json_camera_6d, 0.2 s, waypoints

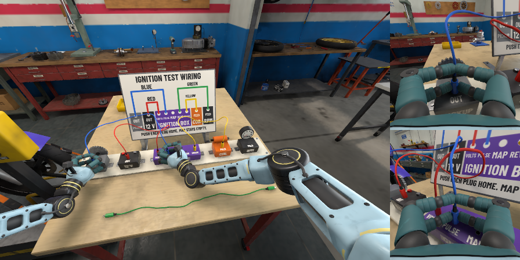R -136 76 687, -64 -47 61, 77 -41 49, 0, tips 19 -5 107, 19 6 107, -19 11 108, -19 -11 108. L -438 108 651, 1 -64 77, 100 4 2, 0, tips 19 5 108, 19 -6 108, -19 -12 108, -19 11 108. Base. Camera 593, 0 -76 -65
{"right": {"position": [-0.136, 0.076, 0.687], "rotation": [-0.018, -0.780, -0.625, 0.771, -0.409, 0.488], "gripper": 0.000, "thumb": [0.019, -0.005, 0.107], "index": [0.019, 0.006, 0.107], "middle": [-0.019, 0.011, 0.108], "ring": [-0.019, -0.011, 0.108]}, "left": {"position": [-0.438, 0.108, 0.651], "rotation": [0.040, -0.771, -0.635, 0.999, 0.040, 0.016], "gripper": 0.000, "thumb": [0.019, 0.005, 0.108], "index": [0.019, -0.006, 0.108], "middle": [-0.019, -0.012, 0.108], "ring": [-0.019, 0.011, 0.108]}, "base": [0.000, 0.000, 0.000]}

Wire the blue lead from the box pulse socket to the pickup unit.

{"right": {"position": [-0.136, 0.076, 0.687], "rotation": [-0.018, -0.780, -0.626, 0.771, -0.409, 0.488], "gripper": 0.000, "thumb": [0.019, -0.012, 0.107], "index": [0.019, 0.011, 0.107], "middle": [-0.019, 0.012, 0.107], "ring": [-0.019, -0.012, 0.107]}, "left": {"position": [-0.438, 0.108, 0.651], "rotation": [0.041, -0.769, -0.638, 0.999, 0.040, 0.016], "gripper": 0.000, "thumb": [0.019, 0.012, 0.108], "index": [0.019, -0.011, 0.107], "middle": [-0.019, -0.013, 0.107], "ring": [-0.019, 0.013, 0.107]}, "base": [0.000, 0.000, 0.000]}
